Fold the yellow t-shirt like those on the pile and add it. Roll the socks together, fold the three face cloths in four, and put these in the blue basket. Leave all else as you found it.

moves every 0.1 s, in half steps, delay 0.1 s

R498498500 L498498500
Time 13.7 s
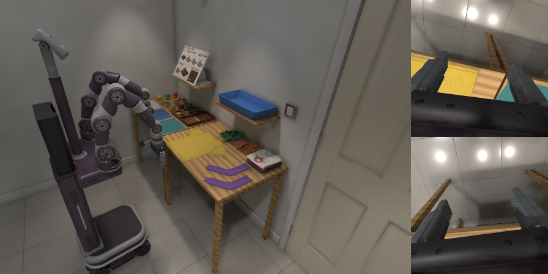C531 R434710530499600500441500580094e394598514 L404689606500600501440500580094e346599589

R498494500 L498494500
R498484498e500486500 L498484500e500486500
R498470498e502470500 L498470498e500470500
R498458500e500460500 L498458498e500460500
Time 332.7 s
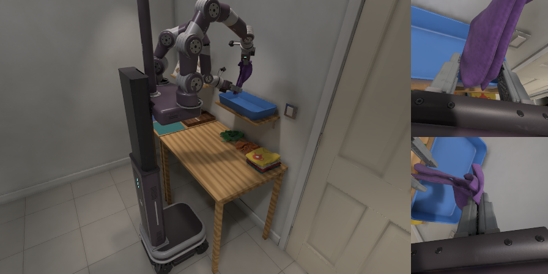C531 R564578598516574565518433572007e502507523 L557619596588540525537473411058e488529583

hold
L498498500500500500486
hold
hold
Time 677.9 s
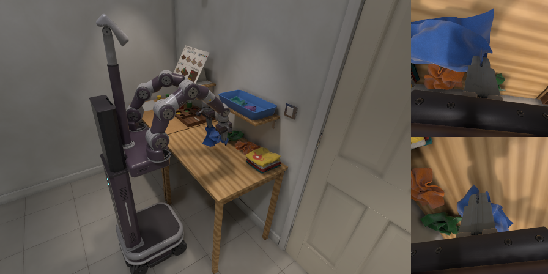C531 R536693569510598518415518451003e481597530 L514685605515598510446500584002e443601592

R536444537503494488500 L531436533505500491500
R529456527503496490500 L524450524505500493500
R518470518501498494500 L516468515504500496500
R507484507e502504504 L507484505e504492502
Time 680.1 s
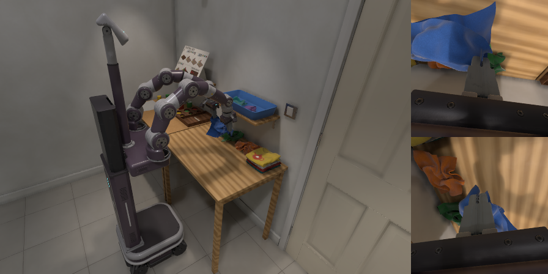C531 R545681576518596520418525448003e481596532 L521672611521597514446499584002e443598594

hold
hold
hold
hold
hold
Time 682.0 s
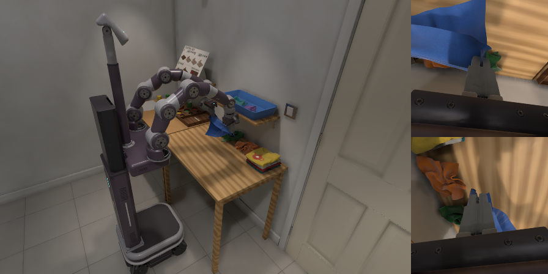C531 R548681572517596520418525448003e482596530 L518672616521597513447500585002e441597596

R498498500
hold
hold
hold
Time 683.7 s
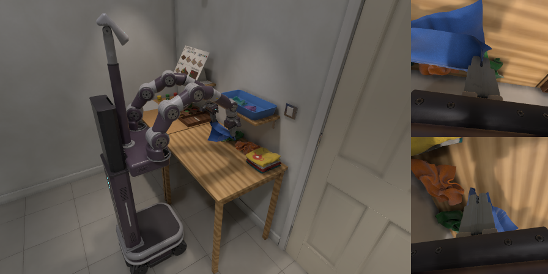C531 R549691574514598517418521447003e487602534 L519685616518598512446500584002e446602597

R457548472497500506500 L453554471495500509500
R455548470495500509500 L451552471495500507500
R453548469495500509500 L449552471497500506500
R451548469495500507500 L449552469497500508500
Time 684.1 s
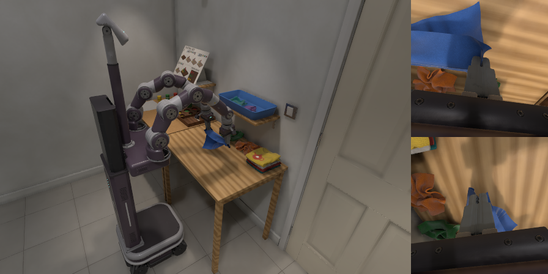C531 R540702568508599513417514447003e487603533 L510697610513599508446500584002e445603596

R453546471495500507500 L449552469495500509500
R455548472495500509500 L449552471495500509500
R457550472495500509500 L451554473495500509500
R457548470495500507500 L453554473495500507500
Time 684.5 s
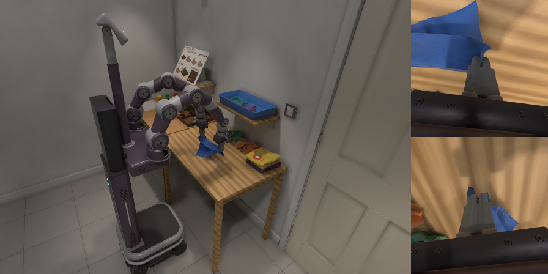C531 R530713562502599510416507446003e487605533 L499709603507600505446500584002e445604594

R455548470495500507500 L453554473495500507500
R455548470495500507500 L451554473495500509500
R459550472495500507500 L451554475497500508500
R459550472495500507500 L453554475497500506500
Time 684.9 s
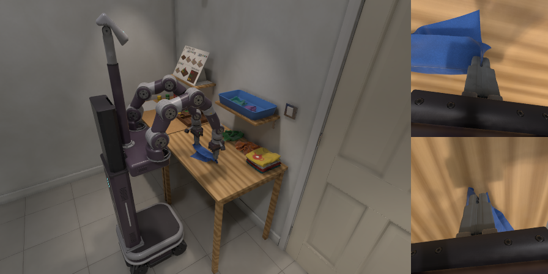C531 R520724555497600506416501446003e488608533 L490722597501600501446500584002e447608592

R457550472495500507500 L451556473495500509500
R459546474495500507500 L453552475495500509500
R470534479496500504500 L462538482497500506500
R480522486498500502500 L473526487
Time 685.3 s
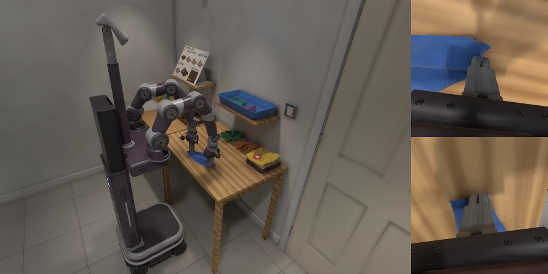C531 R512735550492600503416494446003e490614534 L481734591496600498446500584002e450614591

R491510493 L485512493
hold
hold
L496500502500500502500
hold
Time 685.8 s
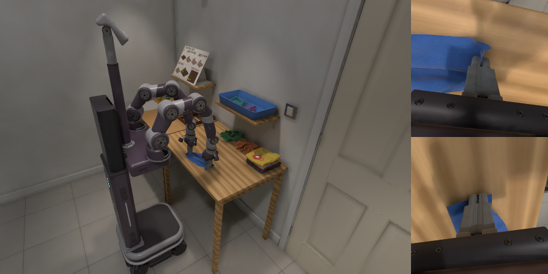C531 R510737549491600502416493446003e491616534 L478736590495600497446500584002e451616590

hold
L496498500500502502508
L496498496500502502532
L496496498500502502500
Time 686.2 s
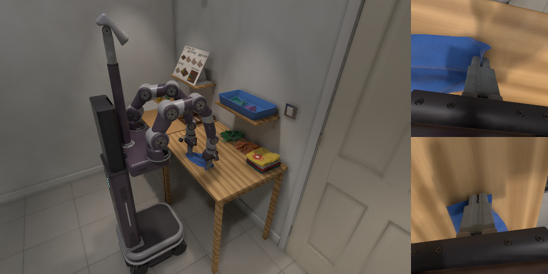C531 R510737549491600502416493446003e491616534 L478736590495600497446500584008e451616590

L498492498498500502513
L501480494496500504500
L503464488497500506500
L500450478497500506500
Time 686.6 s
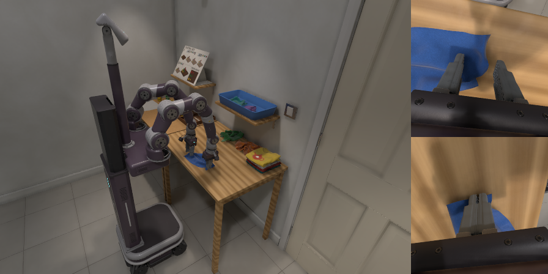C531 R510737549491600502416494446003e491616534 L478734589492600495447500585047e451615590

L497444470495500507500
L498462478
hold
L498498498
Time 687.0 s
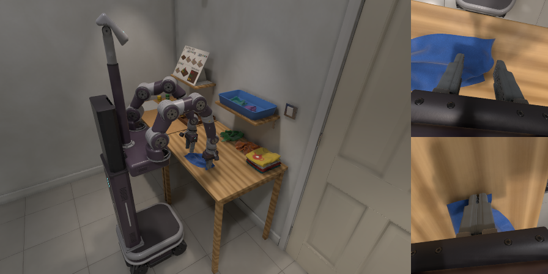C531 R510737548491600502416494446003e491616534 L478724584488599493447500585047e448609587

hold
hold
R498496500500500502500 L492504499
R496496500 L486512497502500500500
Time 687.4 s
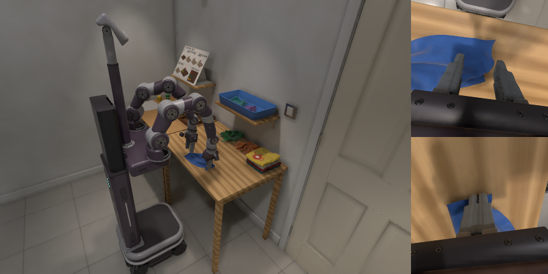C531 R510737549491600502416494446003e491616534 L478724584488599493447500585047e448609587

R492496505502500502500 L478524496504500498500
R487494511504502504500 L473534495503500494500
R481494516507502505500 L476540496
R478496518509500505500 L480542498502500496500
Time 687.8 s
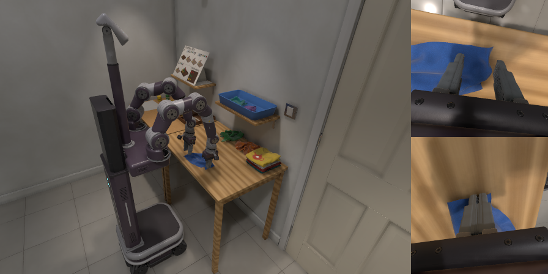C531 R509737550489599504416493447003e491615534 L474730583490599494447499585047e448611586

R483496516507500505500 L490534499502500496500
R493496509504500504500 L496522500
R496498502
L498502500
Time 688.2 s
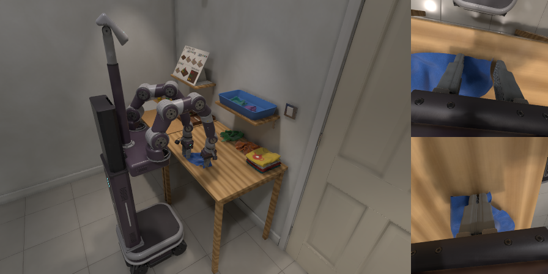C531 R506736553486599509416492446003e490615534 L472737582492600495447500585047e450616585

hold
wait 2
L498500500
L498502500
L498502500
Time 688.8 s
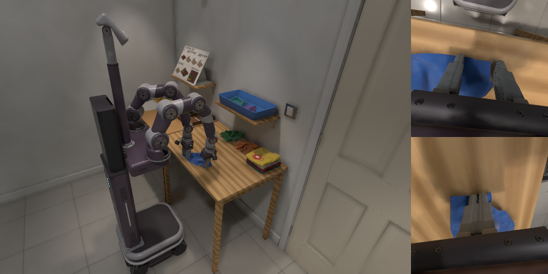C531 R506736553485599509416492446003e490616534 L472738583492600495447500585047e451616585

L498502500
L498502498
L498502498
L498504500
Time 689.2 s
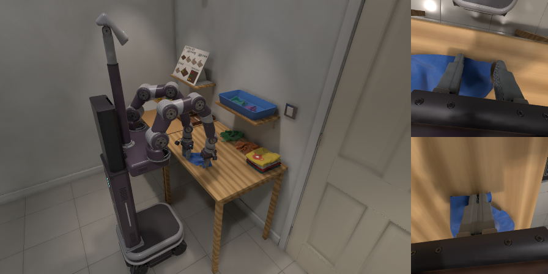C531 R506736553485599509416492446003e490616534 L472739582492600495447500585047e451617585

hold
L496502500
L498502500500500502497
hold
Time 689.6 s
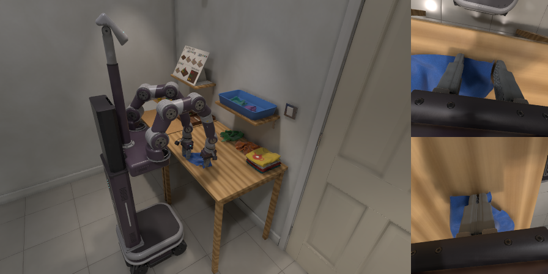C531 R506736553485599509416492446003e490616534 L472739582493600495447500585047e451617585

L496502500502500500494
L496502500
L496502500500500500496
hold
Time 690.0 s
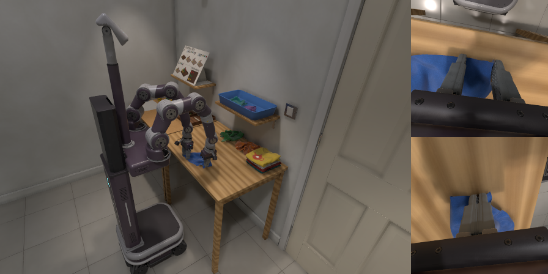C531 R506736553485599509416492446003e490616534 L472739582493600496447500585041e451617585

L496502500500500502497
hold
hold
hold
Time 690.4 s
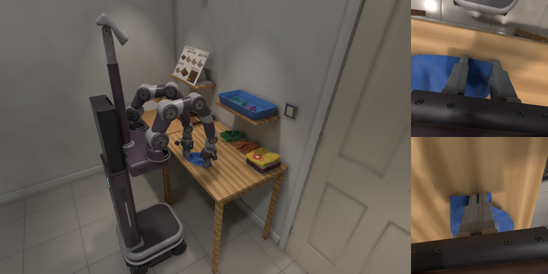C531 R506736553485599509416492446003e490616534 L472739582493600495447500585034e451617585

L496502500500500500496
hold
L496504500500500502496
hold
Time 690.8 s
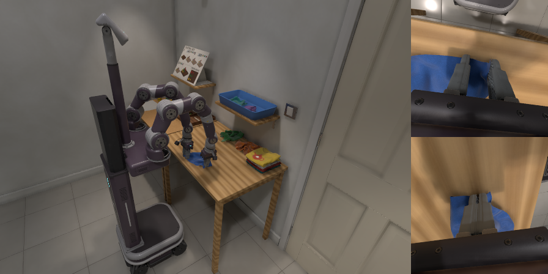C531 R506736553485599509416492446003e490616534 L472739582493600495447501585026e451617585

L496502500500500502497
hold
L496502502500500500496
hold
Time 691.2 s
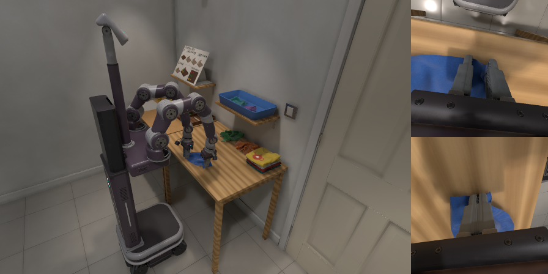C531 R506736553485599509416492446003e490616534 L472739582493600495447500585020e451617585

L496502500502500502496
hold
L496504500500500500497
hold
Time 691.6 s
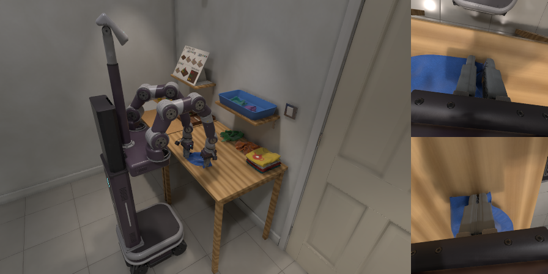C531 R506736553485599509416492446003e490616534 L472739582492600496447500585013e451617585

L496502500
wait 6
L496504500
hold
L496502500
hold
hold
hold
hold
hold
L496504500
hold
L496502500
hold
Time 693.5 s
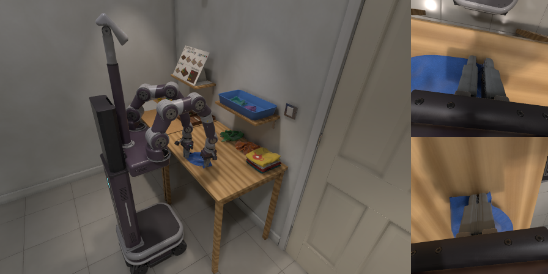C531 R506736553485599509416492446003e490616534 L472739582493600495447500585013e451617585

hold
hold
hold
hold
L496504500
hold
L496502500
hold
hold
hold
hold
hold
L496504500
hold
L496502500
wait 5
L496504500
hold
L496502500
hold
hold
hold
hold
L496504500
hold
L496502500500500502497
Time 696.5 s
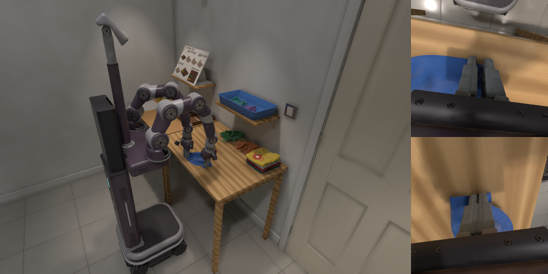C531 R506736553485599509416493446003e490616534 L472739582493600495447500585013e451617585

L496502500500500502506
hold
L496504500500500500490
L496502500
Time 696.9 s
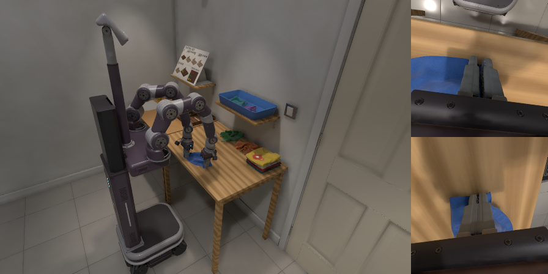C531 R506736553485599509416492446003e490616534 L472739582493600495447500585002e451617585

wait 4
L496504500
hold
hold
R498490500 L498490502
R500480498500500498500 L502472504502498500500
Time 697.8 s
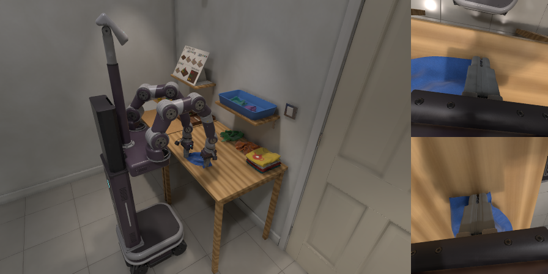C531 R506736553485599509416492446003e490616534 L472739582493600495447500585002e451617585

R502464496500500496500 L509448509502498496500
R504450496502500496500 L513428513504500496500
R506442499501500494500 L518420516504500496500
R512440503499500494500 L524422518504500496500
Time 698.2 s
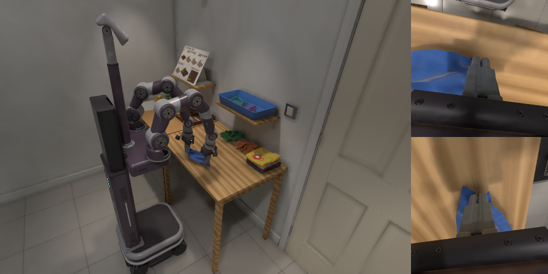C531 R507727552488599510416495446003e486610532 L474726585496600497446500584002e446609586

R517438508499500494500 L528424521504500496500
R523438514501500494500 L531426525504500496500
R526436516501500494500 L533426527504500496500
R528436515501500494500 L535426527504500496500
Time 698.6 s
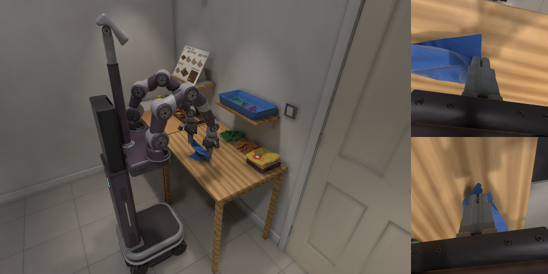C531 R512714554493599510415500447003e480601529 L481710590500600499446500584002e439599588

R528436517501500494500 L535426527504500496500
R528438517501500494500 L537428528505500493500
R530440517501500494500 L539430528505500493500
R530442517501500494500 L539432528505500491500
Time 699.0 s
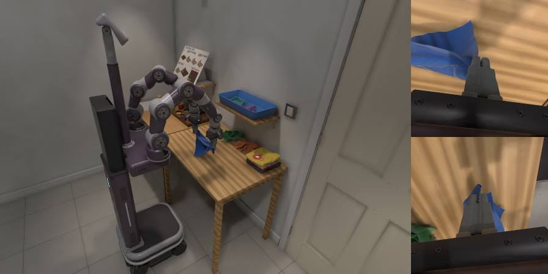C531 R518700558499599511416505447003e476595527 L489694596504600503446500584002e434593590

R532442521501500492500 L541432528505500491500
R532442523501500492500 L543432528507500491500
R534442523503500492500 L543432530507500491500
R534446521503500494500 L543436528505500491500
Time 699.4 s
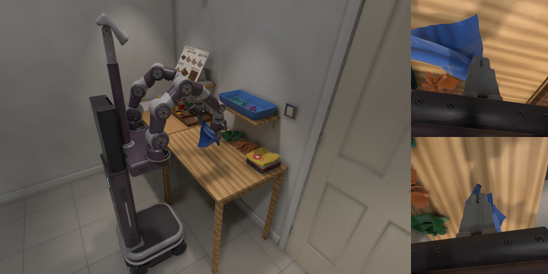C531 R526688562504599512416510447003e474592526 L498679602510599507446500584002e431591591

R528458517502500496500 L534452523503500494500
R517472512502500496500 L521470514504500496500
R507488505 L509486507
R500494502500500498500
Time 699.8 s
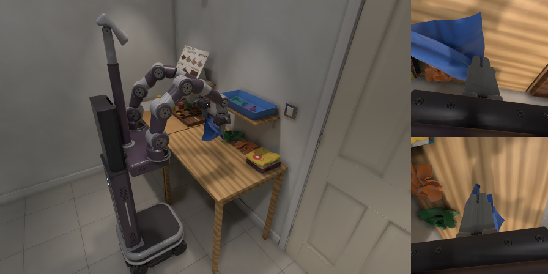C531 R532680566508599514416514447003e474591527 L505670607514599509446500584002e432590592

hold
hold
hold
hold
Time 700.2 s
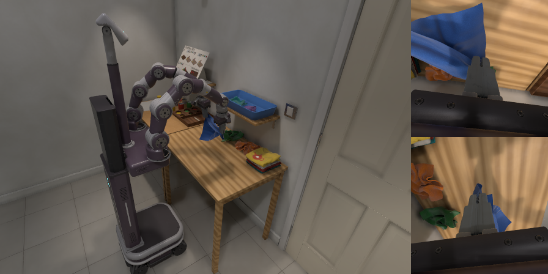C531 R532680566508599514416514447003e474591527 L505670607514599509446500584002e432590592

hold
R498498498
hold
hold
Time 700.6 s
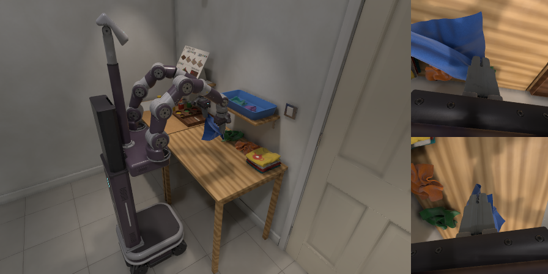C531 R532680566508599514416514447003e474591527 L505670607514599509446500584002e432590592

hold
hold
hold
hold
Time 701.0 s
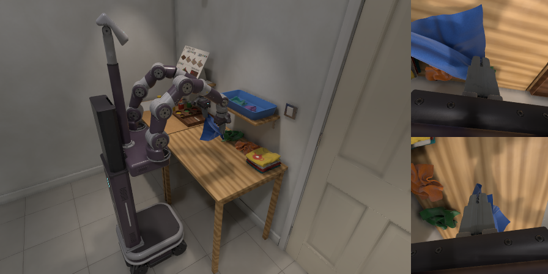C531 R532680566508599514416514447003e474591527 L505670607514599509446500584002e432590592

hold
hold
hold
hold
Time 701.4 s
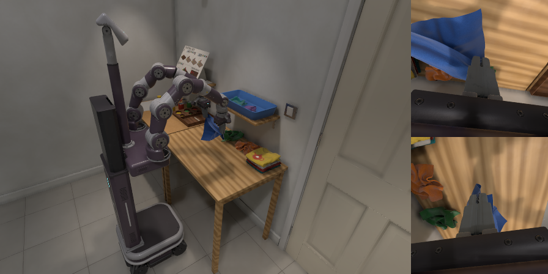C531 R532680566508599514416514447003e474591527 L505670607514599509446500584002e432590592

hold
hold
R492506497500498500500 L487504493500498500500
R483516492498494502500 L477514486498494502500
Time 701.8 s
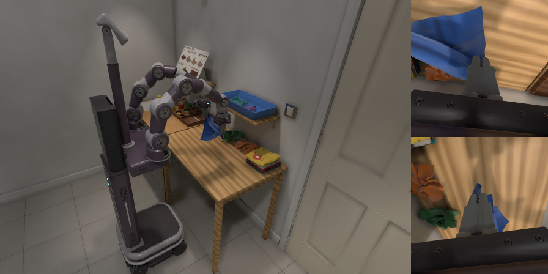C531 R532680566508599514416514447003e474591527 L505670606514599509446500584002e432590592

R473528487496490504500 L463528476495490507500
R466538483494486505500 L451540469493488509500
R466546485494484505500 L447546471493486509500
R471548489497484506500 L449550473493484509500
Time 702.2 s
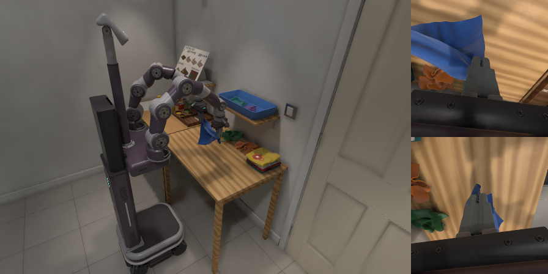C531 R526687563504599511421510440003e474591527 L496677601509599507439500579002e430589591

R476552496495484507500 L453554477493484509500
R482554502494484505500 L458556478495484507500
R484556506496484504500 L460560482494482505500
R485558508496482504500e513518513 L462564486494482505500e520510500
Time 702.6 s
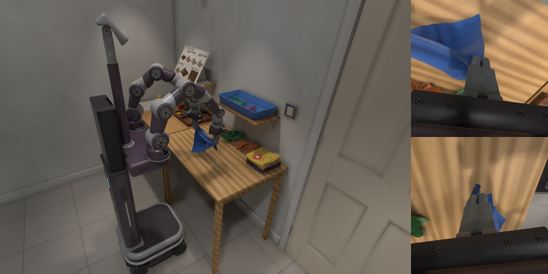C531 R521699562498600508429504430003e477595530 L487690596503600503430500571002e430591590

R489558511496484502500 L471564495496484504500
R496556517496486502500 L484564504496488502500
R511552531498490502500 L504562520498490500500
R526546544500494500500 L519558534500492500500
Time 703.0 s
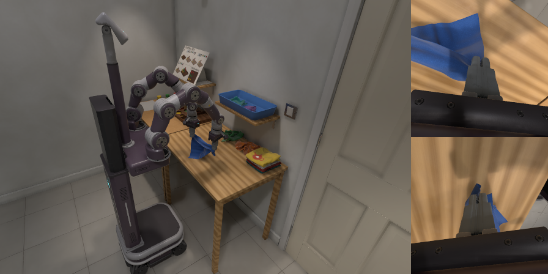C531 R520712565494600504437500422003e483603536 L483705596500600500423500563002e436595591

R533542545 L528556539
R534540543502498498500 L530552539
R532538541 L532548539
R532536543 L534546541
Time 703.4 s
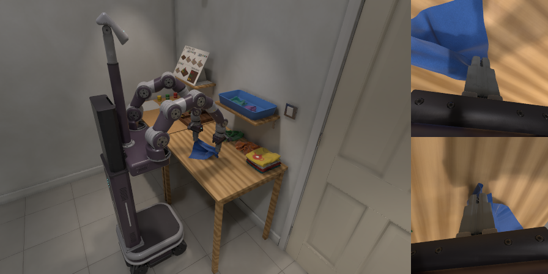C531 R527722575494600504439499421003e490614543 L489717604499600499421499561002e445605596

R534536543 L534546543
R534536543 L536546543
R534534543 L537546545
R534530543 L534542543
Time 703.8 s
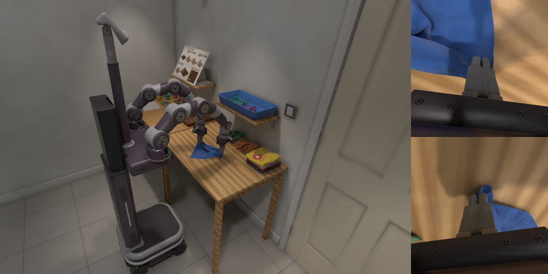C531 R535731584494600504439499421003e495627549 L497728613499600499421499561002e453616602

R525522534 L525530534
R516512521 L516518522
R507502509 L507506509
L502500502
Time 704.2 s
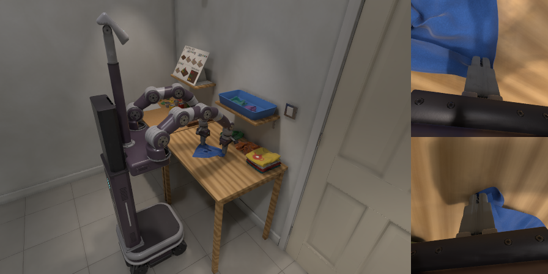C531 R540736591494600504439500421003e498638553 L502734620499600500421500561002e457625606

L498498498500498498500
hold
L500498500
R498498500500500500521
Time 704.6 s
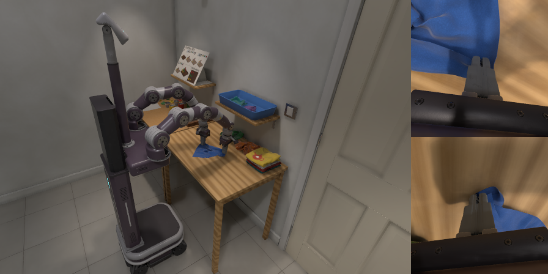C531 R540736591495600504439500421003e498638553 L502734620500600500421500561002e457625606

R500496500
R500496500500500500520
R500494498498500498500
R500490498
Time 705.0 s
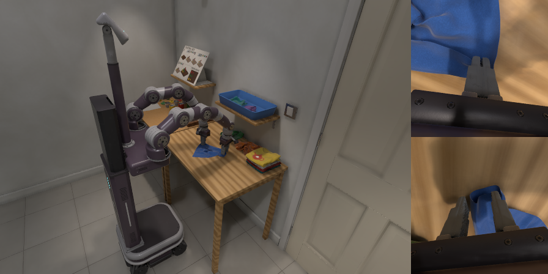C531 R541735591495600504439500421037e499638553 L502734620500600500421500561002e457625606

R498486498498502498500 L498498500498496502500
R498480496498506498506 L498496500496492502500
R494470497500512498500 L498496502492484505500
R491460495500518498504 L498496504488478505500
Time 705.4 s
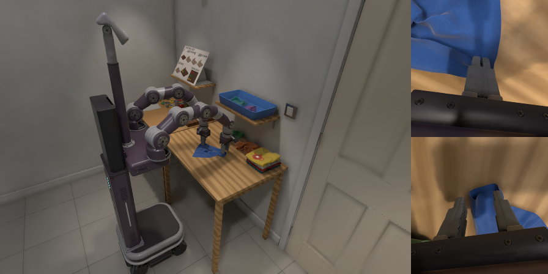C531 R541732590496600503436500423043e498636553 L502734620499600498418500557002e458626607

R487460493498520500500 L496496504487474507500
R485466491498520500500 L498494502489474507500
R483476490500520500500 L498494502488476505500
R479484490500522500500 L498496502488476503500
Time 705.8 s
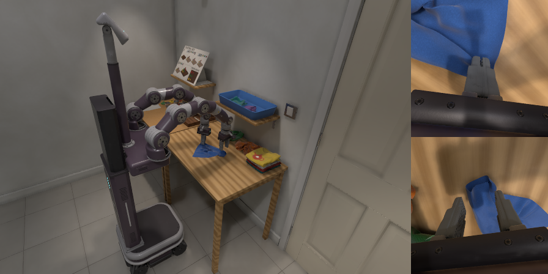C531 R538725589498600503425500433047e495628552 L502733621495599488409500541002e458628610

R473488489498526500500 L498496502488478503500
R465490489498528500500 L498498502490478503500
R459492488500528500500 L498498502490480501500
R453492489500528500500 L498496502490480501500
